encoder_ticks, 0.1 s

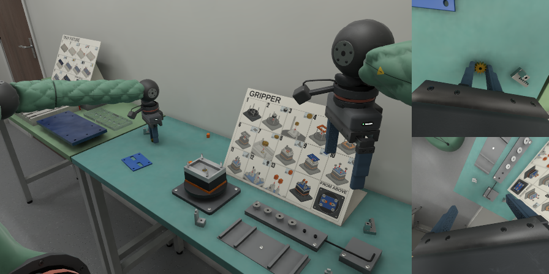R joints 112 71 -92 127 -74 100 -63, 571 -352 1153, 0 0 -100, 87 50 0, 110. L joints 89 43 -101 70 93 -78 -6, 953 399 866, 0 0 -100, 55 84 0, 26. Torso joints 642. Camera 6 -388 1487, 77 44 -46, 47 -88 -5
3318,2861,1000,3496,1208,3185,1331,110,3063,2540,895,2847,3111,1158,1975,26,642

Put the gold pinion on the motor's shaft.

3318,2861,1000,3496,1208,3185,1331,110,3071,2543,900,2858,3111,1148,1983,0,642
